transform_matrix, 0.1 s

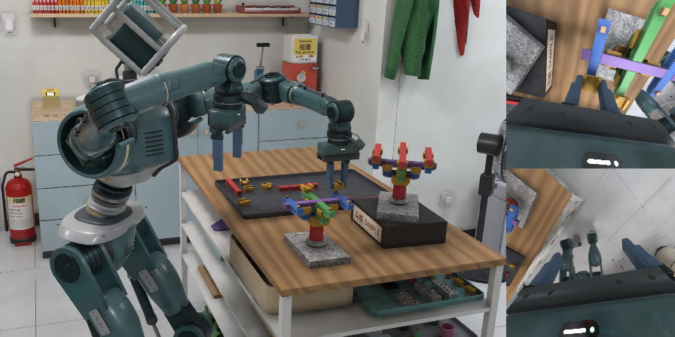R 378 -175 1143, 0 0 -100, 0 -100 0, 110. L 559 217 986, 1 0 -100, -80 -61 -1, 30. Base. Camera 885 -1493 1551, -31 91 -29, 95 33 2
right matrix: 1.000 0.000 0.000 0.378 0.000 -1.000 0.000 -0.175 0.000 0.000 -1.000 1.143; gripper: 0.110
left matrix: 0.606 -0.796 0.008 0.559 -0.796 -0.606 0.002 0.217 0.004 -0.008 -1.000 0.986; gripper: 0.030
base: 0.000 0.000 0.000

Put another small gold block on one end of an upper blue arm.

left matrix: 0.606 -0.796 0.000 0.558 -0.796 -0.606 -0.001 0.218 0.001 0.001 -1.000 0.983; gripper: 0.025
